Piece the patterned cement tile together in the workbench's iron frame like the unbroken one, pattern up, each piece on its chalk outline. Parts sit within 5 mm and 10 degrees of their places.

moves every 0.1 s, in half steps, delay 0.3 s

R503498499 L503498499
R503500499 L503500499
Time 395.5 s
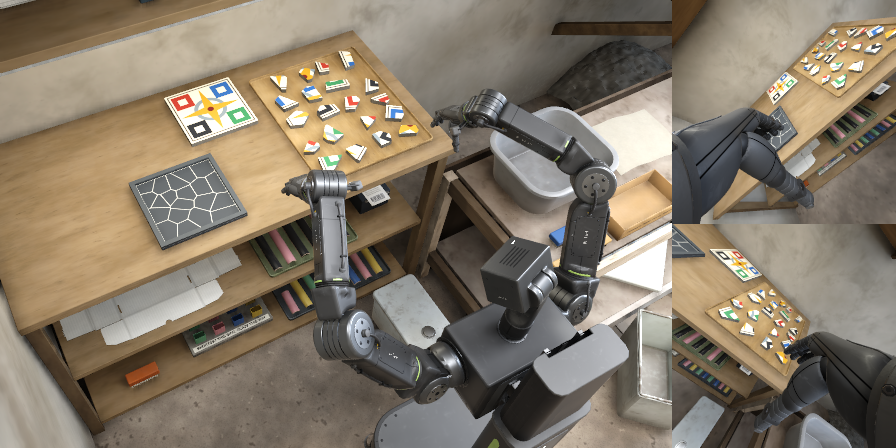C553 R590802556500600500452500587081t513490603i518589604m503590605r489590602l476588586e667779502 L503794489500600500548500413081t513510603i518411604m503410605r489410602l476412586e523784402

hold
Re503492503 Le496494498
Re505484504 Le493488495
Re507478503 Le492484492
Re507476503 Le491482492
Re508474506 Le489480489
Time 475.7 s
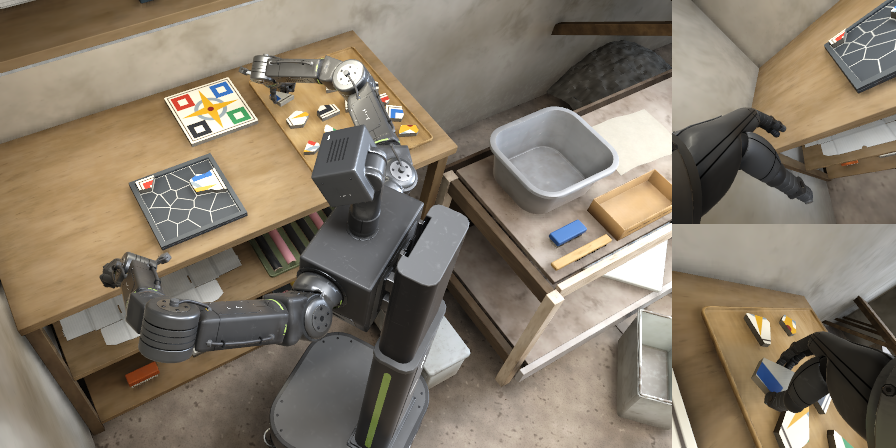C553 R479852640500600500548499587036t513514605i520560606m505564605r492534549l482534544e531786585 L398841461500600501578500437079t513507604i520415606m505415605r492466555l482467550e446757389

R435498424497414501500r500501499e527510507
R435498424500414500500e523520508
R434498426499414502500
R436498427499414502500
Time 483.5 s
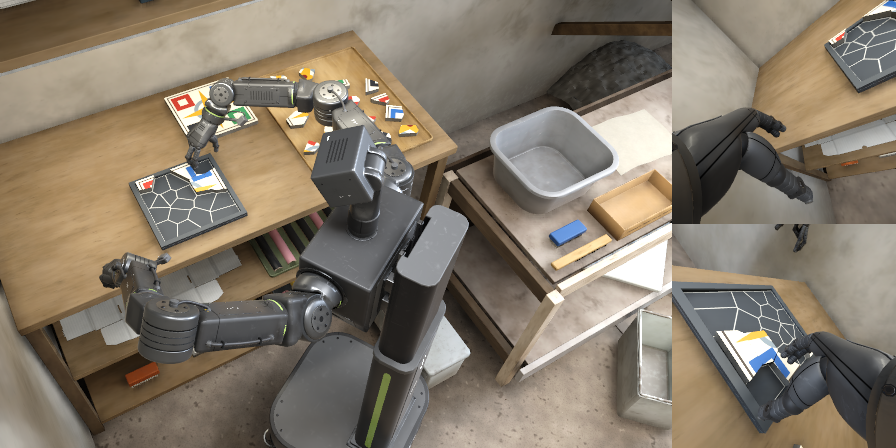C553 R433851575497600503433500426068t513499605i520579606m505579606r492534555l482533550e517801580 L398841461501600501578500437079t513507604i520415606m505415605r492466555l482467550e446757389

R642500554506494507500
R642500554506494507500
R642500554506494507500
R642500554505494504500
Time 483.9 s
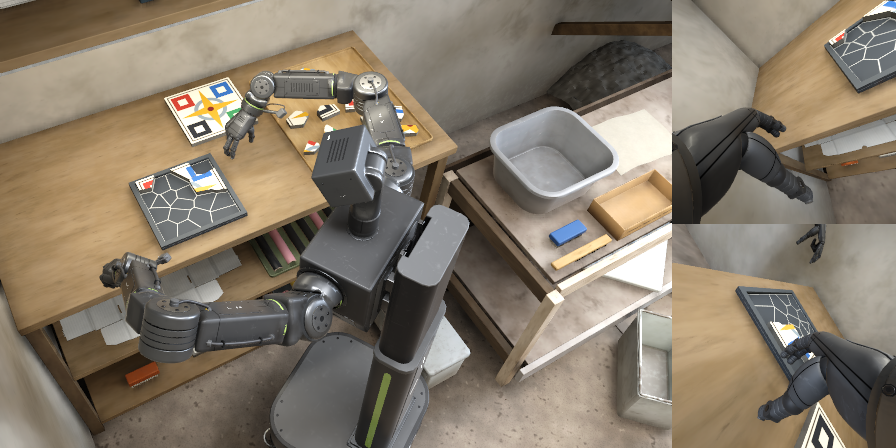C553 R457851586491599507435500424068t513499605i520579606m505579606r492534555l482533550e543799588 L398841461501600501578500437079t513507604i520415606m505415605r492466555l482467550e446757389

R641500556507494505500
R639502555506494507500
R642510554506496507500
R635516551506496507500
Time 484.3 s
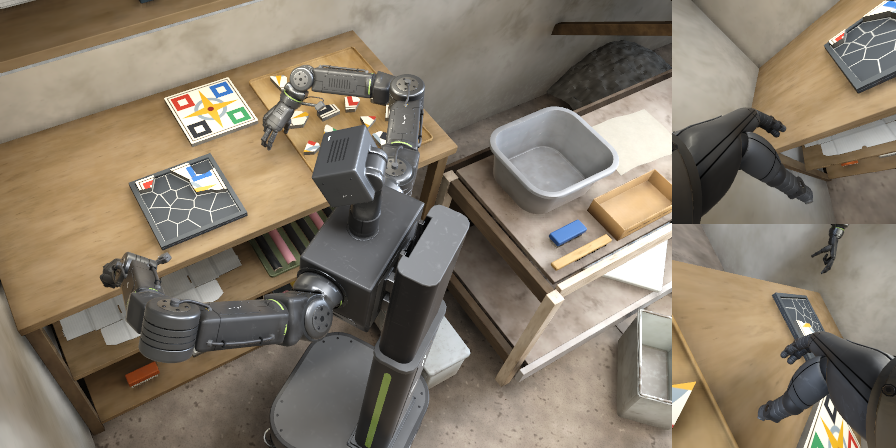C553 R483851596487599510438500422068t513499605i520579606m505579606r492534555l482533550e567800588 L398841461500600501578500437079t513507604i520415606m505415605r492466555l482467550e446757389

R623522548505496504500
R603522540505496504500
R579522529503496503500
R551514518
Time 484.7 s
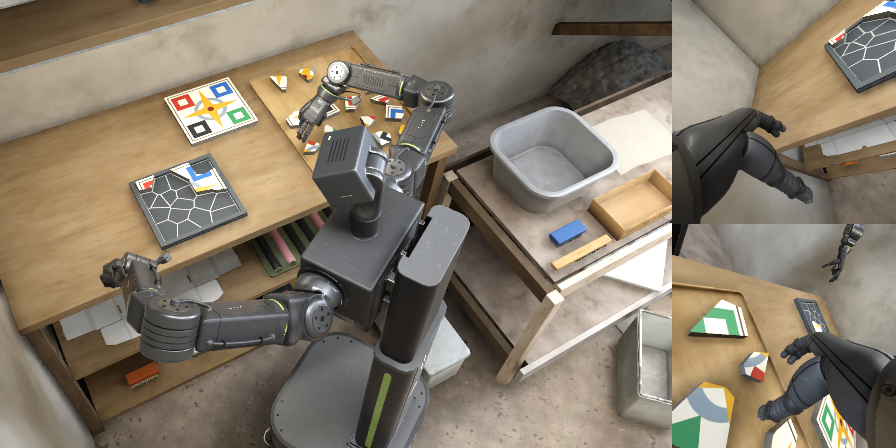C553 R507853606481597514440500420068t513499605i520579606m505579606r492534555l482533550e586799582 L398840461500600501578500437079t513507604i520415606m505415605r492466555l482467550e446757389

hold
R508500501
hold
hold
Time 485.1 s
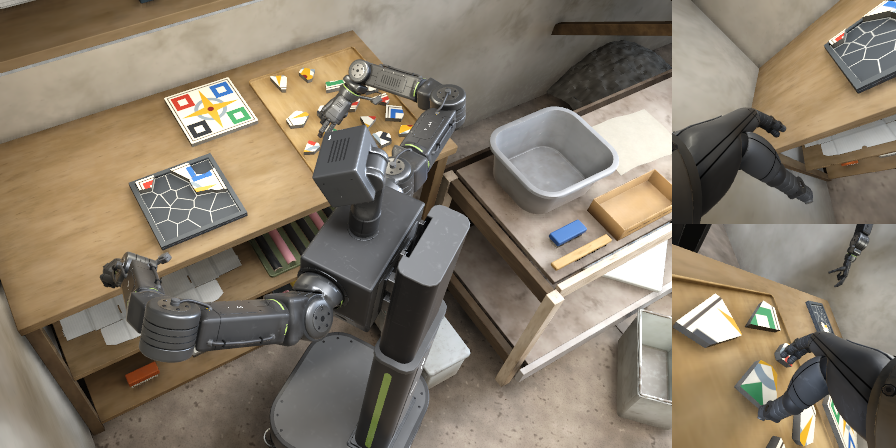C553 R520857612479597514442499419068t513499605i520579606m505579606r492534555l482533550e594798578 L398840461500600501578500437079t513507604i520415606m505415605r492466555l482467550e446757390

hold
R501498498502500501500
R500506500t500504500i500496500m500496500
R500518500
R500526500t500504500i500496500m500496500
R500526500t499504500i500496500m500495500
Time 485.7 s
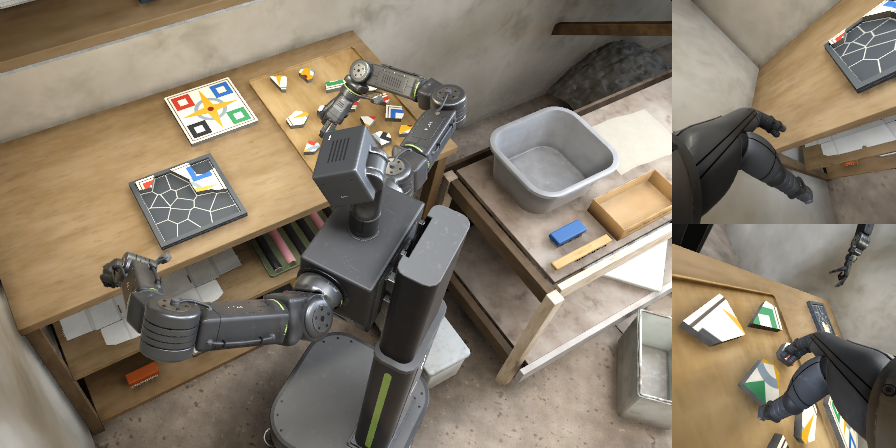C553 R520857612479597515442500419068t513499605i520579606m505579606r492534555l482533550e594798578 L398841461500600501578500437079t513507604i520415606m505415605r492466555l482467550e446757390

R501520498t499504500i500496500
R501514498t500504500i500496500m500495500
Rt500504500i500496500m500495500
Rt500504500i500496500m500495500
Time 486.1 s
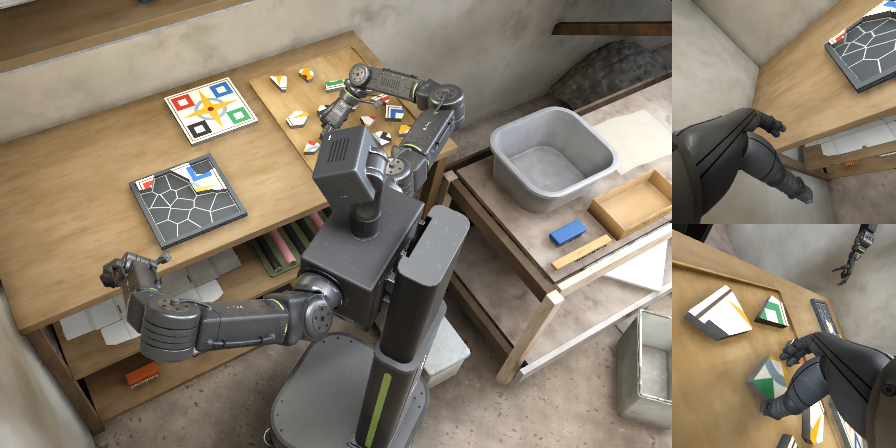C553 R520861612479597515442500419057t513504605i520574606m505573606r492534555l482533550e593798578 L398841461500600501578500437079t513507604i520415606m505415605r492466555l482467550e446757390

Rt500504500i500495500m500494500
Rt500499500i500499500m500499500
Rt500505500i500498500m500498499l500500499
Rt501512499i499496499m500495498r500500497l501500498
Rt501517498i499494499m500493498
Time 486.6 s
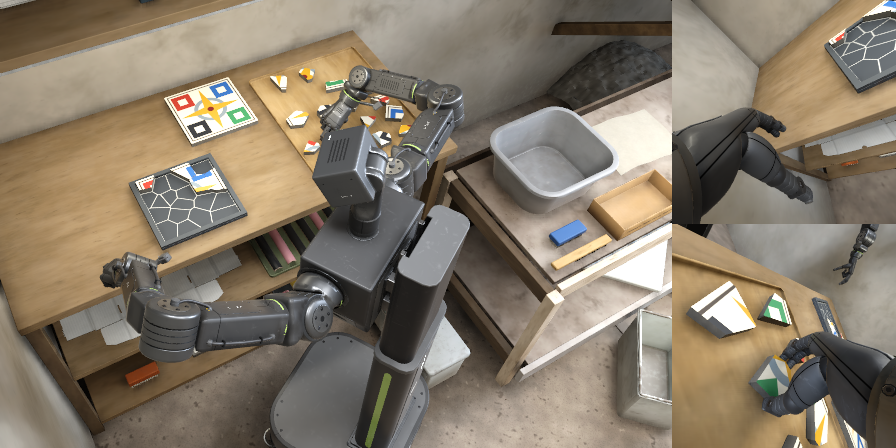C553 R520863612479597515442500419048t513507605i520569606m505567606r492534555l482533550e593799579 L398841461500600501578500437079t513507604i520415606m505415605r492466555l482467550e446757390

Rl501500498
Rt500516498i500492499m500491498r500500498l501500498
Rr500500498
R501492498r500500498l500500498
R501480498r500500498l500500498
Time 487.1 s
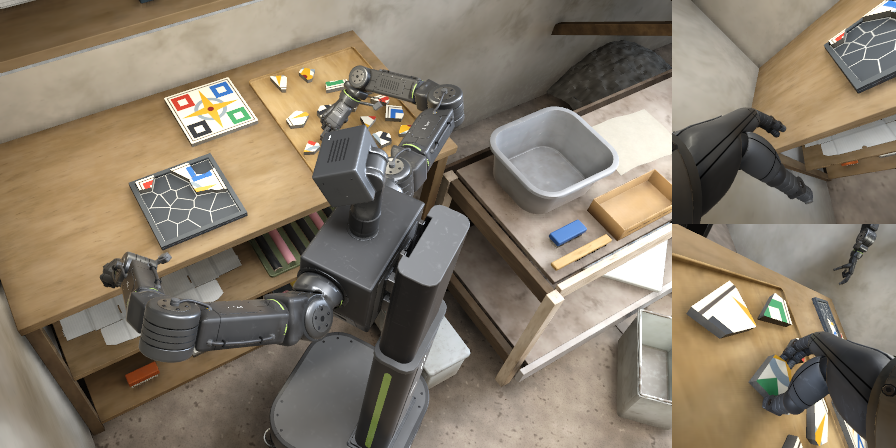C553 R520863612479597515442500419046t513509604i520569605m505567605r492534553l483533548e593799579 L398841461500600501578500437079t513507604i520415606m505415605r492466555l482467550e446757390

R499468497
R496458494r500500498l500500498
R487456486500504500500
R473458476500510500500
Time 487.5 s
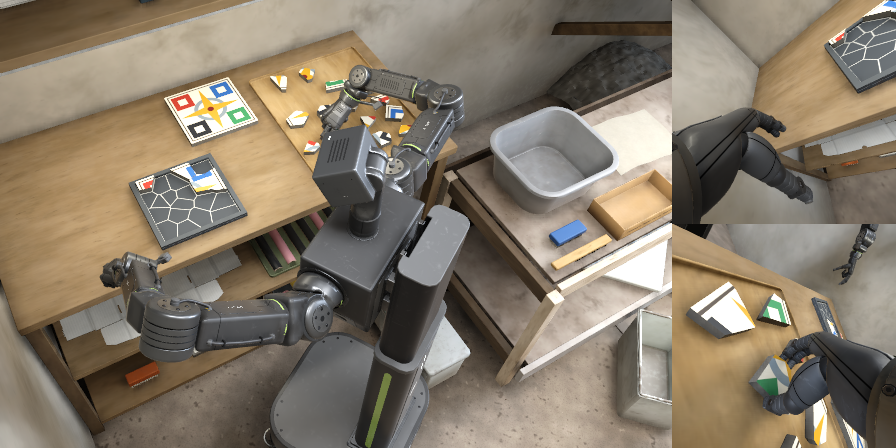C553 R520862612479597515442500419046t513509604i520568605m505567605r492534551l483533546e593798579 L398841461500600501578500437079t513507604i520415606m505415605r492466555l482467550e446757390

R451464462500518500500t501516498r499501498l500501499
R430472446500526500500
R410482431500534500500
R394490417501538503500
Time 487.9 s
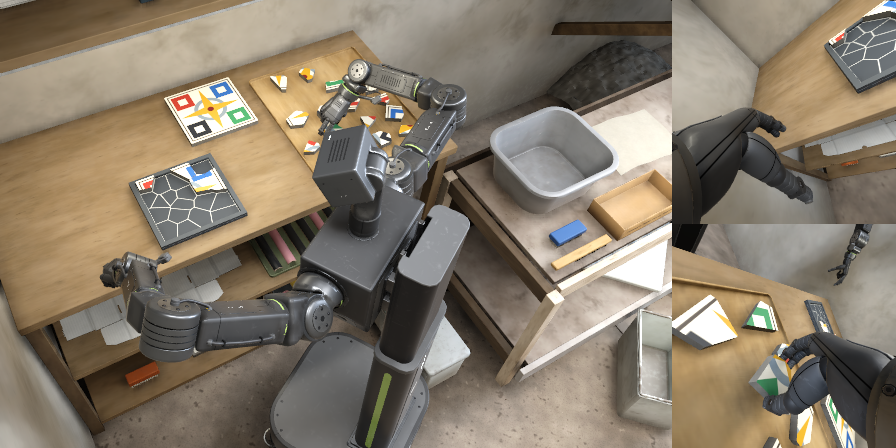C553 R518855610479597516440500420046t513509604i521568605m505567605r492534549l482533544e594798578 L398841461500600501578500437079t513507604i520415606m505415605r492466555l482467550e446757390

R386496412501540503500
R381498408499542502500
R381496408499542502500
R381496408499544502500e405510538 Le498500504
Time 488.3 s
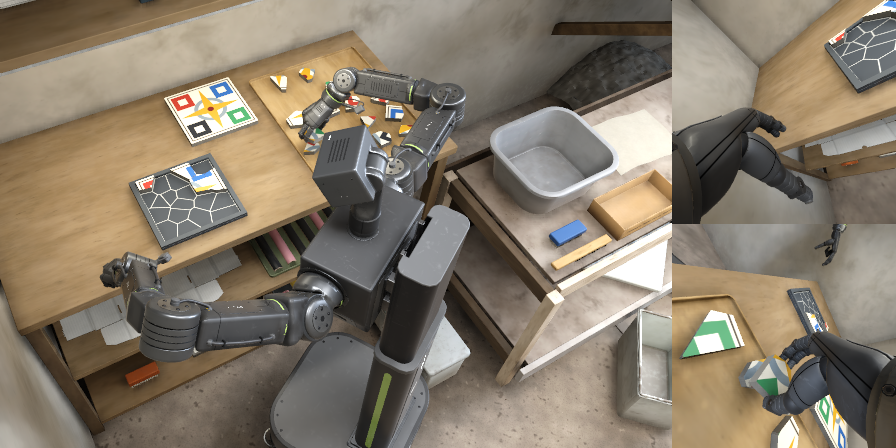C553 R503851600484597520425501433046t513509604i521568605m505567605r491535547l482534543e592797579 L398841461500600500578500437079t513507604i520415606m505415605r492466555l482467550e446757390

R381496408500544504500
R380496409501542503500
R381498408501542503500
R378498409501544503500
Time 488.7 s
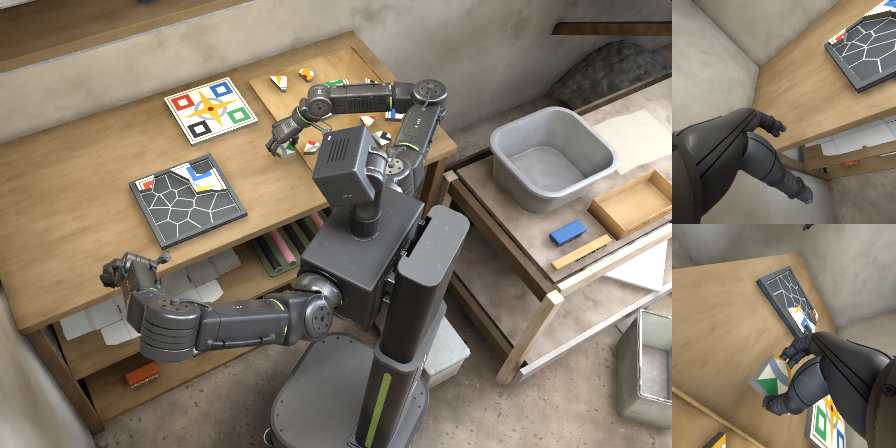C553 R482851583490597523411501455046t513509604i521568605m505567605r491535547l482534543e580800585 L398841461500600500578500437079t513507604i520415606m505415605r492466555l482467550e446757390

R378500409501544503500
R380506409501544503500
R387512414501542503500e331520458
R397516421501538503500e346506447
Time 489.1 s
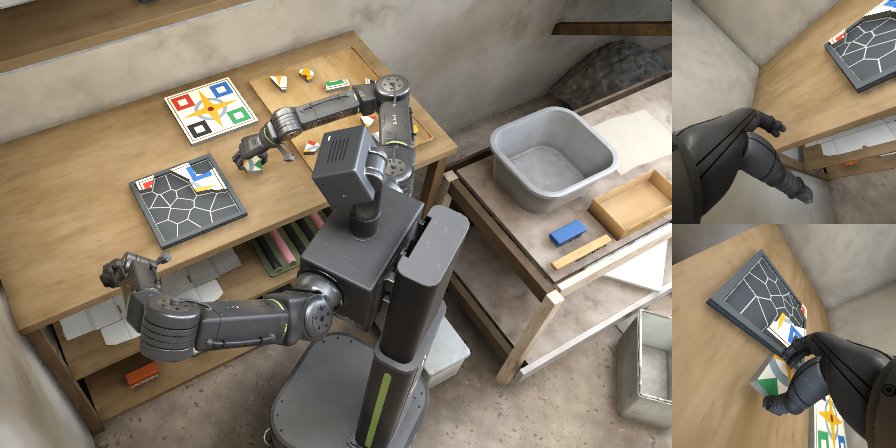C553 R460851567496597526402501481046t513509604i521568605m505567605r491535547l482534543e554802589 L398841461500600500578500437079t513507604i520415606m505415605r492466555l482467550e446757390

R415518433501530503500e371488445
R437514449502524501500e403476452
R460510467502516501500e435478463
Re466488479
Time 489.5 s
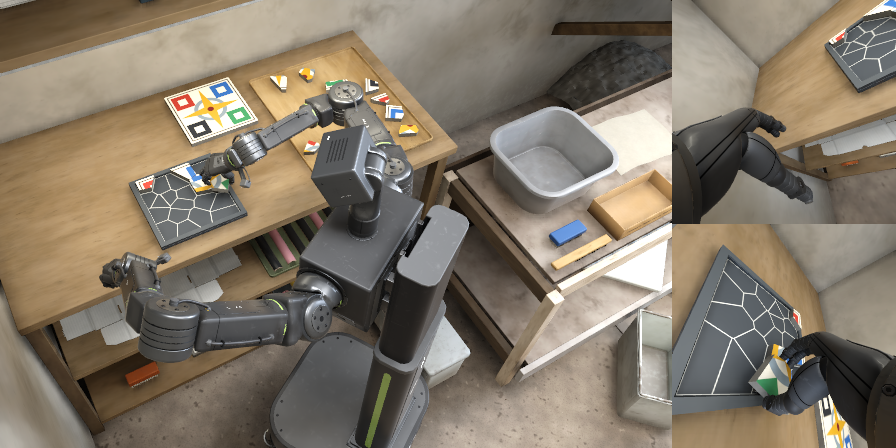C553 R440853552502597526400500507046t513509604i521568605m505567605r491535547l482534543e524805583 L398841461500600501578500437079t513507604i520415606m505415605r492466555l482467550e446757389

hold
hold
hold
hold
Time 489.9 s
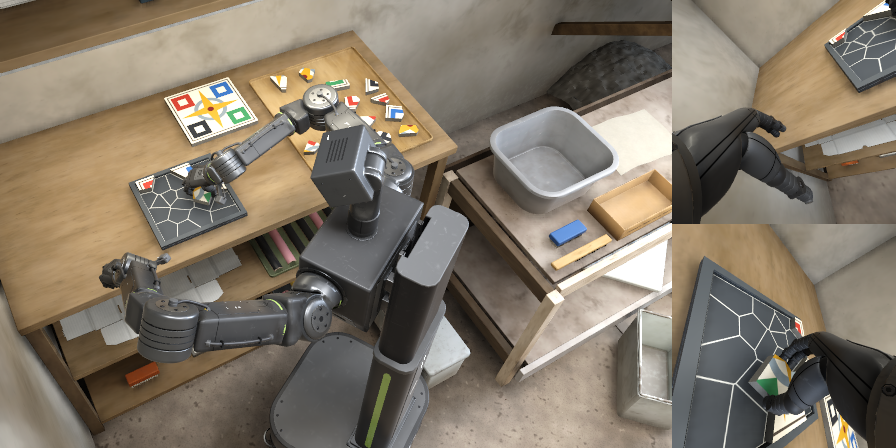C553 R431855545505596526402500518046t513509604i521568605m505567605r491535547l482534543e511801576 L398841461500600501577500437079t513507604i520415606m505415605r492466555l482467550e445756389

hold
R502498501
hold
R499498502
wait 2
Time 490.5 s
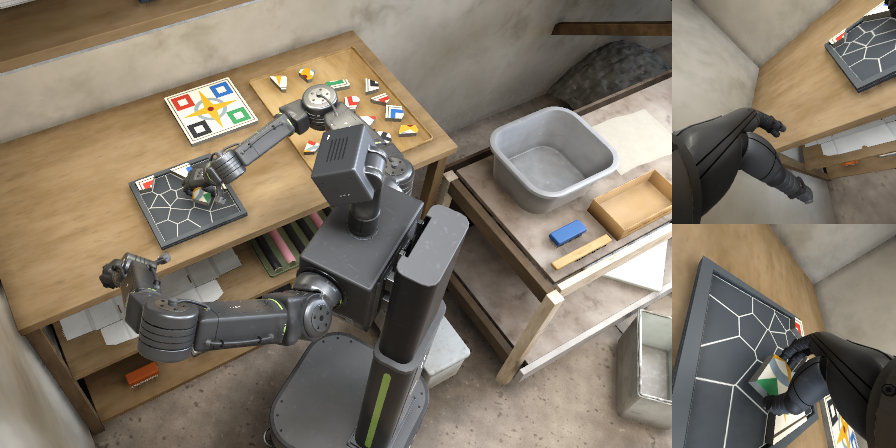C553 R431856545505596526402500518046t513509604i521568605m505567605r491535547l482534543e511801576 L398841461500600501578500437079t513507604i520415606m505415605r492466555l482467550e445756389

hold
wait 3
R505502498498502499500e496494498
R505506498498504499500e496490498
R505512498498504499500e494490498
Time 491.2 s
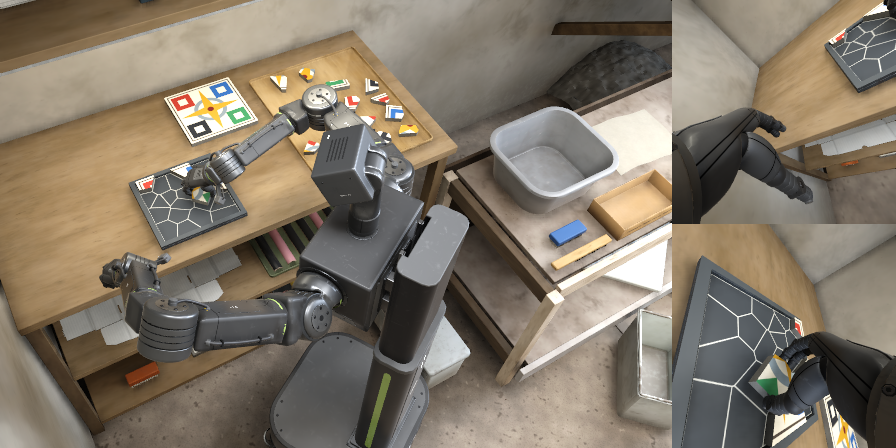C553 R430856545505596526402500518046t513509604i521568605m505567605r491535547l482534543e511801576 L398841461500600501578500437079t513507604i520415606m505415605r492466555l482467550e445756389

R504514500e493492495
R504514502e498494499
R503510503500498500500e500498500
R504510502e500504500
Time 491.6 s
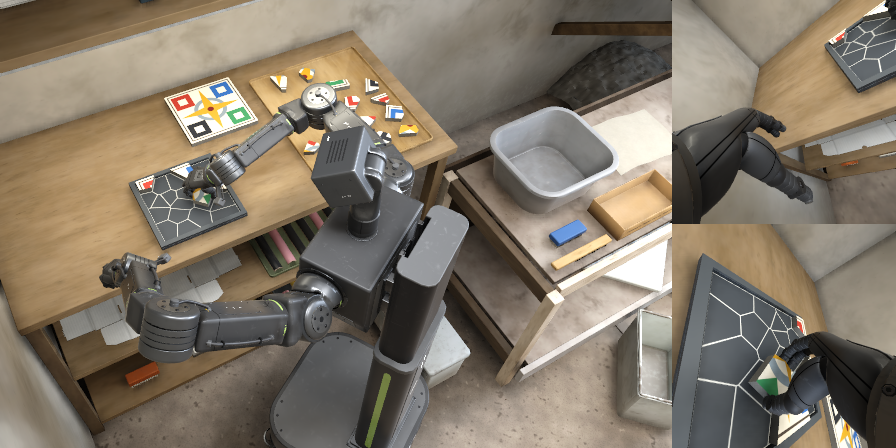C553 R431857545506597525402500520046t513509604i521568605m505567605r491535547l482534543e510800575 L398841461501600501578500437079t513507604i520415606m505415605r492466555l482467550e446757389

R504512502
R502510501
R502508501t500516498i498492500m501491499r500501499l500501499
hold
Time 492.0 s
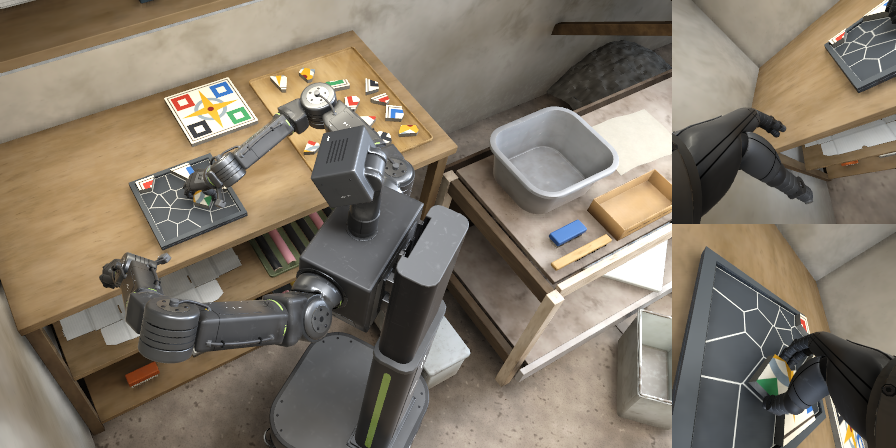C553 R431860545506597525402501519046t513509604i521568605m505567605r491535547l482534543e510799575 L398841461501600501578500437079t513507604i520415606m505415605r492466555l482467550e446757389

hold
R503500499
hold
hold
Rt500508499i500496499m500496499
